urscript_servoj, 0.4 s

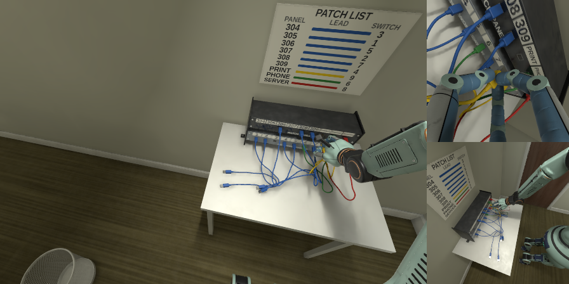R joints 16 27 121 -35 -29 80, 563 -108 177, 75 4 -65, 37 -85 38, 6, tips 0 -13 145, 5 2 142, -13 7 146. Torso joints 266. Base. Camera 47 226 758, 61 13 -78, 21 -98 0
servoj([0.2869, 0.4735, 2.1203, -0.6076, -0.5081, 1.3970])
rq_move(244)
set_thumb([0.000, -0.013, 0.145])
set_index([0.005, 0.002, 0.142])
set_middle([-0.013, 0.007, 0.146])
set_torso([0.266])
set_base([0.000, 0.000, 0.0000])

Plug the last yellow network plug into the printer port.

servoj([0.2646, 0.5408, 2.0171, -0.4952, -0.5002, 1.3522])
rq_move(255)
set_thumb([-0.001, -0.003, 0.140])
set_index([0.004, 0.003, 0.142])
set_middle([-0.001, -0.005, 0.138])
set_base([0.000, 0.000, -0.0001])
